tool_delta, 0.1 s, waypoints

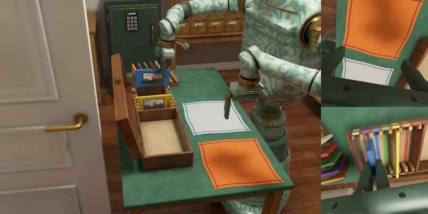R 12 658 1287, -13 99 -3, 23 1 -97, 8. L 295 639 924, 0 100 1, -99 1 -17, 110. Base. Camera 1657, 0 55 83, 100 0 0

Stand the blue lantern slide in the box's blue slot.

R500510521501499507492 L500500500500500499500 B500500500
